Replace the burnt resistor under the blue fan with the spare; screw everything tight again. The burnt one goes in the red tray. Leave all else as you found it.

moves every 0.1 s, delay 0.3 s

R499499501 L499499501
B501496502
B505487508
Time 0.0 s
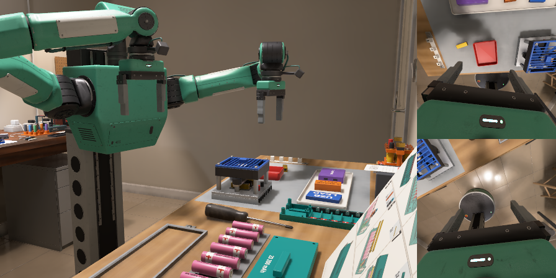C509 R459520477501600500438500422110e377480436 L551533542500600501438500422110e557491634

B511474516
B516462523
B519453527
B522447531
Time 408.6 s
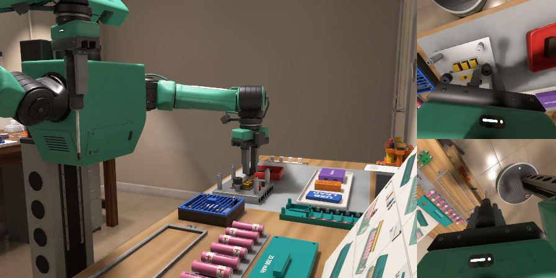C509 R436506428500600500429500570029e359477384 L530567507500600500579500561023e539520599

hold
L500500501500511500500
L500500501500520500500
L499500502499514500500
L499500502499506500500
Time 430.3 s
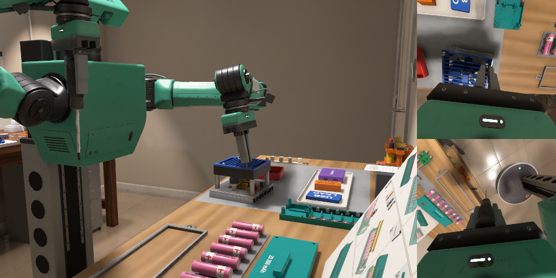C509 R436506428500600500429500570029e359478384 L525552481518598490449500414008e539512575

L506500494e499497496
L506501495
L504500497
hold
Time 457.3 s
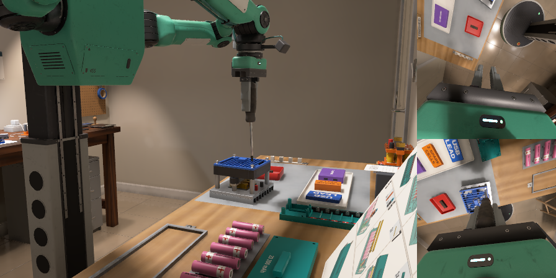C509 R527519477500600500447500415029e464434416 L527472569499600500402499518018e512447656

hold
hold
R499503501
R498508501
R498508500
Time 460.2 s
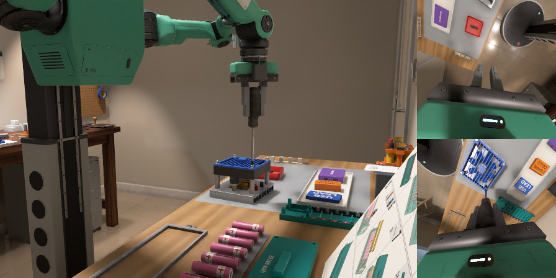C509 R529521474502600500599498515029e466417427 L527472569499600500402499518018e512447656

hold
hold
R496497501
R496492501500495502500
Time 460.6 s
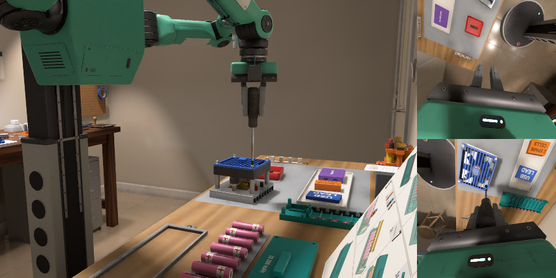C509 R529522474502600500600498495029e465418426 L527472569499600500402499518018e512447656

R498492501501475502500
R501496500501454501500
R502499500501444500500
R503499501501442499500
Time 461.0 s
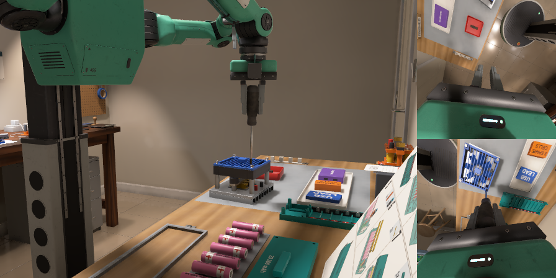C509 R529520475499600500599501511029e465419425 L527472570499600500402499518018e512447656

R502499502501442498500
R500498503501441499500e502511498
R499498504500441499500
R499499504500441499500
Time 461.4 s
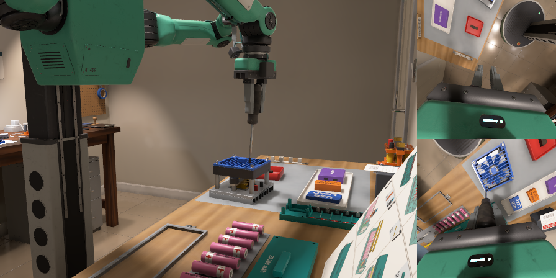C509 R530520475499600500565501576029e465425422 L527472569499600500402499518018e512447656

R498499503501442499500
R497499502501442500500
R497499502501442500500e501509498
R496499503501442500500
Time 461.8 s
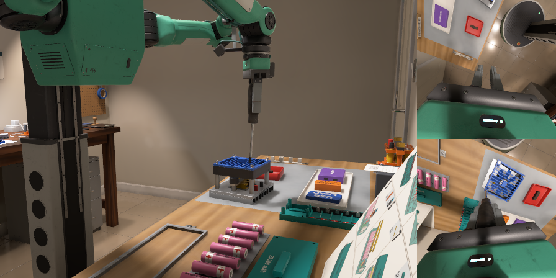C509 R530520477500600499472501596029e466431420 L527472570499600500402499518018e512447656

R495499503501441499500
R495499501501441499500
R495499499501441499500e499506497
R494499499500441500500e499507497
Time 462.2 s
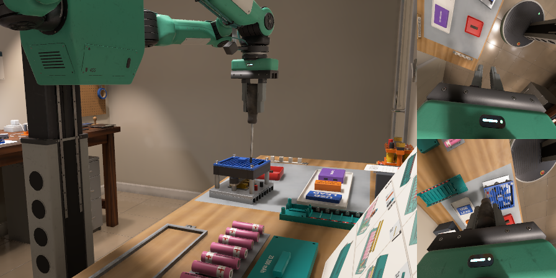C509 R530520478500600500413500549029e465433418 L527472569499600500402499518018e512447656

R494498499500442500500e499507497
R495499498501442500500e498506496
R496499497501442499500
R496499496501441499500
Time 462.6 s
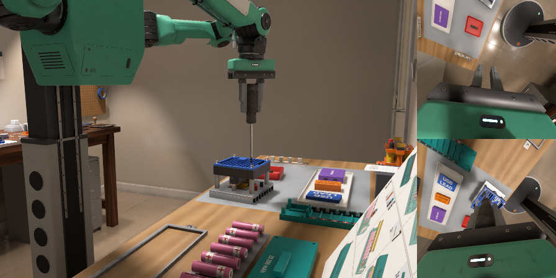C509 R528520478500600500407500463029e464436416 L527472569499600500402499518018e512447656

R497499496500442500500
R498499496500446500500
R498499498500466500500
R498499499
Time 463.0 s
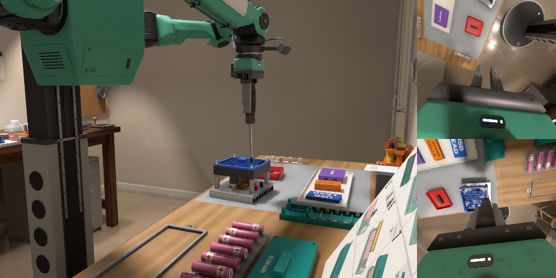C509 R527520477500600500480500402029e463440413 L527472569499600500402499518018e512447656

R498499499500498499500
hold
hold
R500500499
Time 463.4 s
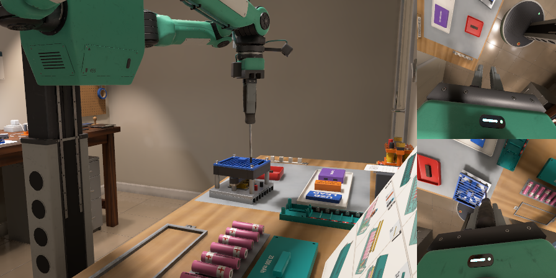C509 R527520476500600500511500401029e462441413 L527472569499600500402499518018e512447656

R501501499
R500502499e502501502
R499503500500504500500e502499503
R498503501500524500500
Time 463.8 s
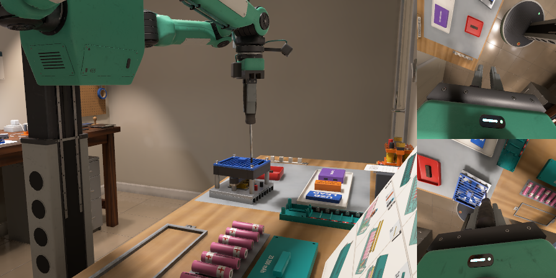C509 R527520476500600500511500401029e462441412 L527472569499600500402499518018e512447656

R498502502500546500500
R499501502499556500500
R500501502499559500500
R501500501499559501500e504495506
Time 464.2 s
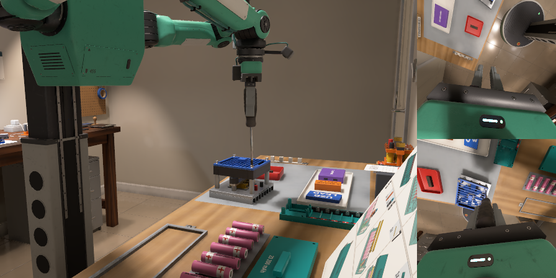C509 R527522477500600501486501401029e463441413 L527472569499600500402499518018e512447656

R501500500499559501500
R501500499498559501500
R501500498498559501500e504494507
R501500497498559501500
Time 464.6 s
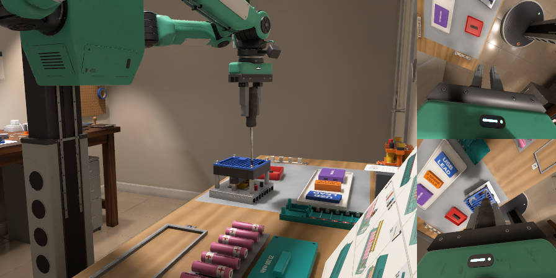C509 R528522478500600501409501458029e464439415 L527472569499600500402499518018e512447656

R500500497498559501500
R499500496497558502500e505492509
R499500496498559502500e505489510
R499500496498558502500
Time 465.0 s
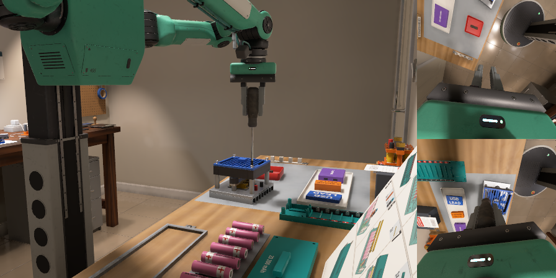C509 R530522478501600502406501533029e465437416 L527472570499600500402499518018e512447656

R498500496498559502500
R497500495499559502500
R496500495499559502500
R496500496499558502500
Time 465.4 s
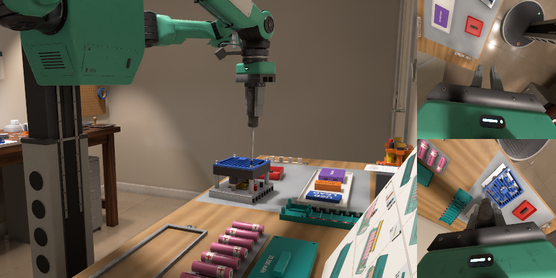C509 R530522477501600500476500597029e465432419 L527472569499600500402499518018e512447656

R495500497499558503500e503489509
R495500498499558503500
R494500499499558502500
R493500499500559502500
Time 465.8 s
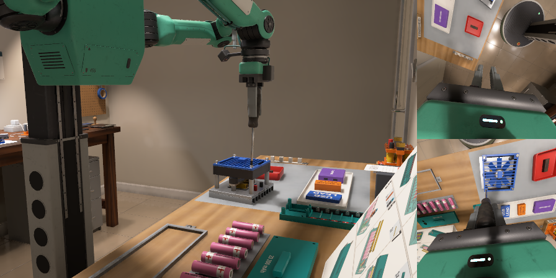C509 R530522475501600500551499586029e465429419 L527472569499600500402499518018e512447656

R494500499500555502500
R495496500500534502500
R497492501500508502500
R499492501501477501500
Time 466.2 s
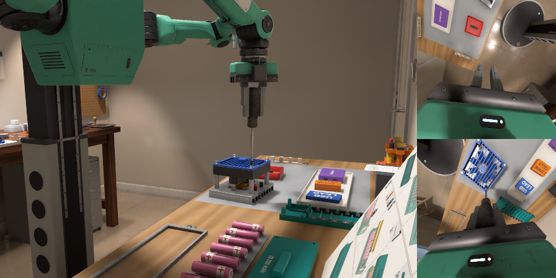C509 R529522474501600500600499506029e465422423 L527472569499600500402499518018e512447656

R501496500501453500500
R501499499501443499500e501514494
R501499500501442499500
R502498502501442499500
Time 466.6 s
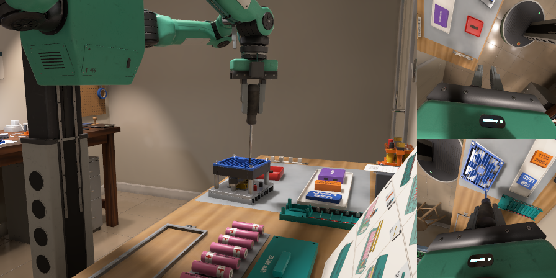C509 R529520475499600500598501521029e465422423 L527472570499600500402499518018e512447656

R501499503501442499500
R499499503501442499500e502511498
R498499502500441499500
R498498502500441499500
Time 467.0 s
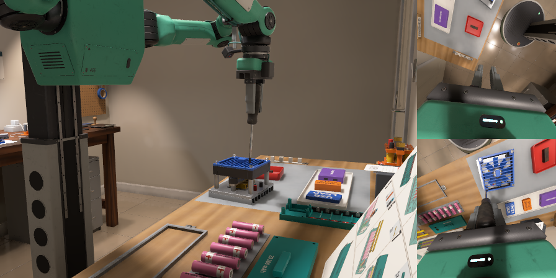C509 R530520476499600500537500593029e465429419 L527472569499600500402499518018e512447656

R498499502501442500500
R497499502501442500500e501511498
R497499501501442499500
R496498502501442499500
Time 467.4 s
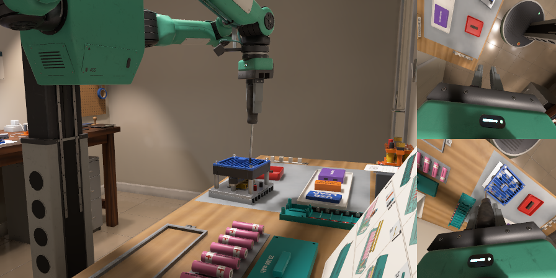C509 R530520477500600499461501592029e465432419 L527472569499600500402499518018e512447656

R495499501501442500500e500507498
R495499500500441500500e500505499
R495499500500441499500e499507497
R496499499501441500500e499507497
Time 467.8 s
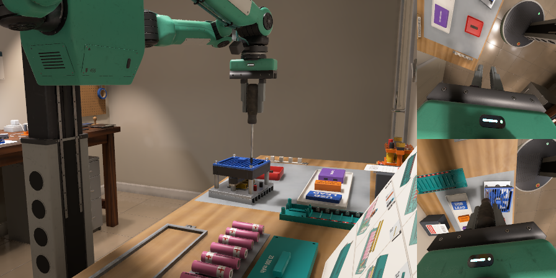C509 R529520478500600500404500529029e465436417 L527472569499600500402499518018e512447656

R496499498501441500500
R496499497501442499500
R497499497500442499500
R497499497500442500500
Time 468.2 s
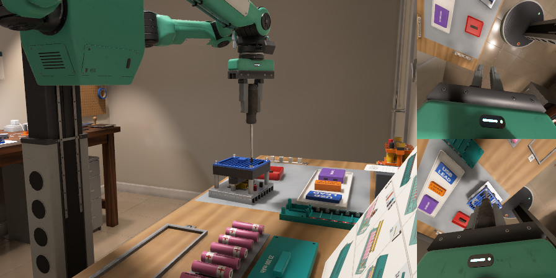C509 R528520477500600500424500435029e464439415 L527472569499600500402499518018e512447656

R498499497500446500500e500505499
R498499498500466500500
R498498499500488500500
hold
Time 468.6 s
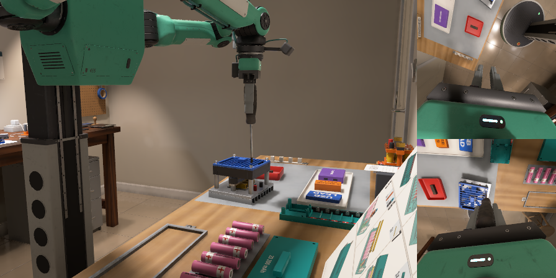C509 R527520476500600500490500400029e463441413 L527472569499600500402499518018e512447656

hold
R498500499
R498501499
R497503499
R498504499500504499500
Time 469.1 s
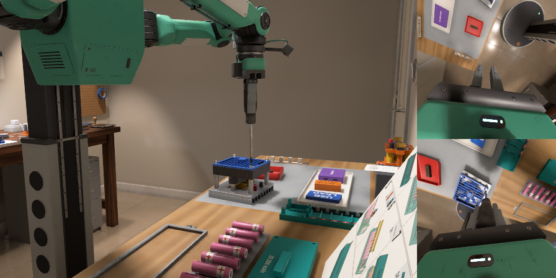C509 R527520476500600500511500401029e463442413 L527472569499600500402499518018e512447656

R499503500500524500500
R499502502500546500500
R499501502499557500500e503495505
R500501501499558500500
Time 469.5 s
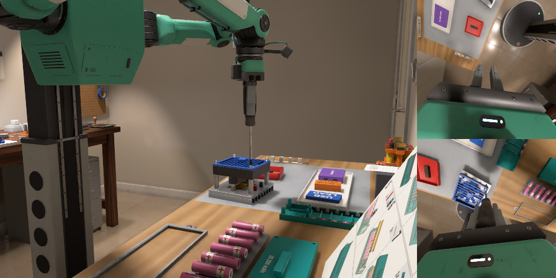C509 R527521476500600500508500400029e463442412 L527472569499600500402499518018e512447656

R500501500499558500500
R501501500499558500500
R501501499498559501500e505493508
R501501498498558501500
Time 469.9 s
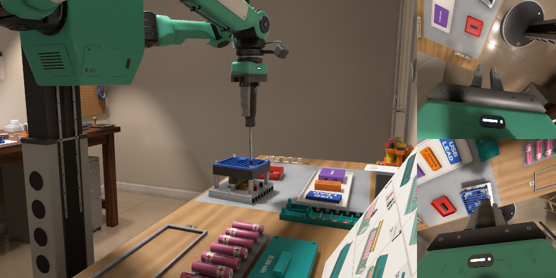C509 R527522477500600501436501423029e463441414 L527472570499600500402499518018e512447656

R500501497498559501500
R500500497498559501500
R499500496498559502500
R498500496498558502500e505493508
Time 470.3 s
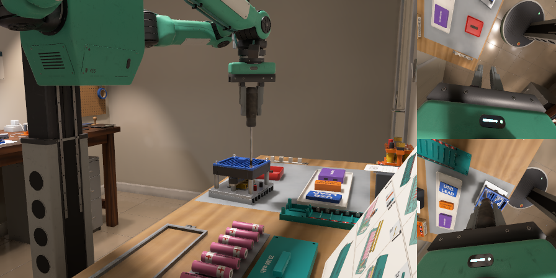C509 R528522478501600501401501512029e464438415 L527472570499600500402499518018e512447656

R498500496498558502500e505491509
R497500496498558502500e504492508
R497500497498558502500e503492507
R496500497499559503500
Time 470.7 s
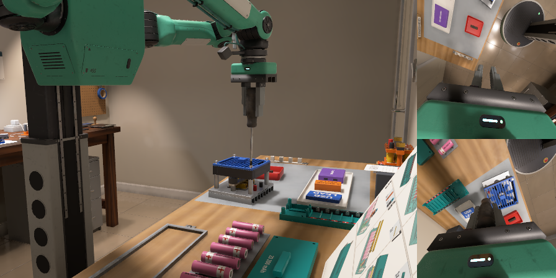C509 R529522477502600501446500584029e464435417 L527472569499600500402499518018e512447656

R496500497499559503500
R495500497499558503500
R494500498499558502500
R494500498500558502500e502490507
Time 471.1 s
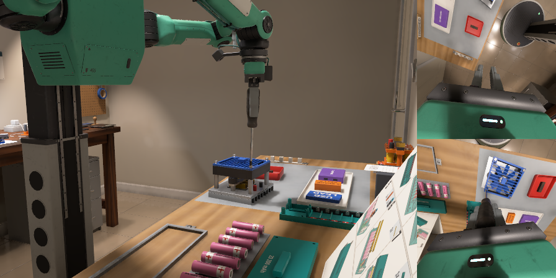C509 R530522476502600500521499598029e465432418 L527472569499600500402499518018e512447656

R494501499500559502500e503489509
R494500500500555502500e503491509
R495496501500534502500e502494506
R497492500501507502500
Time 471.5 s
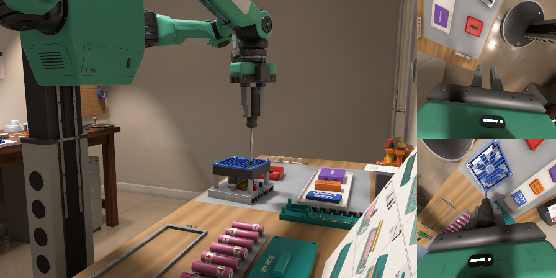C509 R529522475501600500589499546029e464427419 L527472569499600500402499518018e512447656

R499492500501477502500
R500496499501454500500
R501499500501444499500
R501499501501441499500
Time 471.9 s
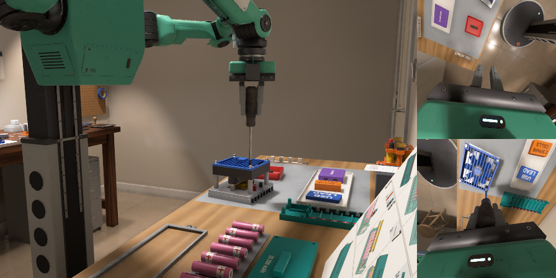C509 R528520475499600500600501503029e464424421 L527472570499600500402499518018e512447656

R501499502500441499500e502510499
R500498502500442499500
R499499502501442499500
R499499502501442499500
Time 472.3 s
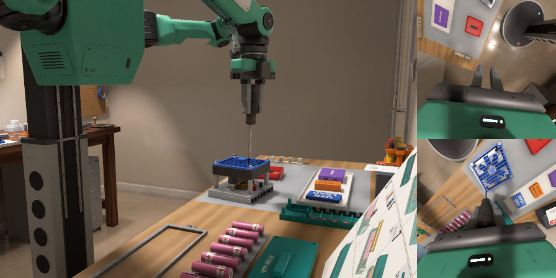C509 R529520475499600500565500576029e464429419 L527472569499600500402499518018e512447656

R498499501501442500500e502508500
R498499502501441500500
R497499502501442499500
R496499502500442499500
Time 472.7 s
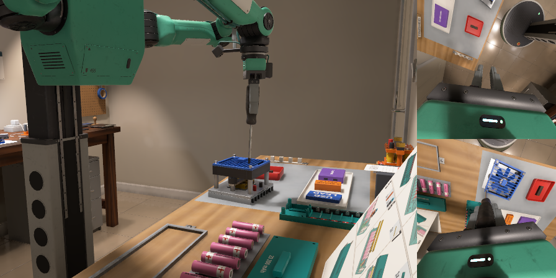C509 R529520476500600500494500600029e464433417 L527472570499600500402499518018e512447656

R496499501500441499500
R496498500501441500500e500507498
R497498499501442500500e500507498
R497499500501442500500
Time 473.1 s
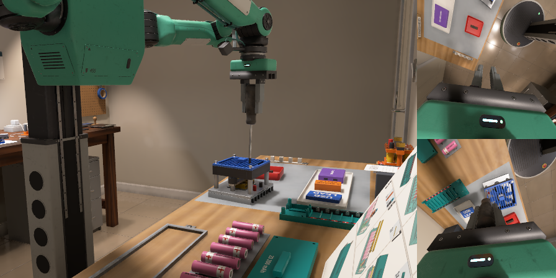C509 R528520477500600499413501549029e464437416 L527472569499600500402499518018e512447656

R496500499501441499500
R496499498500442499500e499505498
R496499498500442500500e500502500
R497498498500441500500
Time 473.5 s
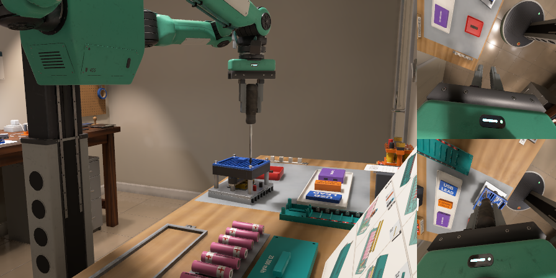C509 R528520477500600500404500474029e464439414 L527472569499600500402499518018e512447656

R498498498501441499500
R498499498501445500500
R498500497500466500500
R498499498500488500500
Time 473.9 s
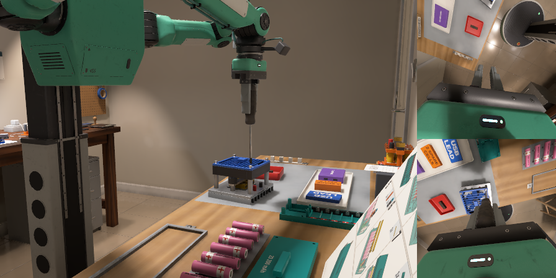C509 R527520476500600500469500405029e462442413 L527472569499600500402499518018e512447656

hold
hold
R499502500500500499500
R498505499500504499500
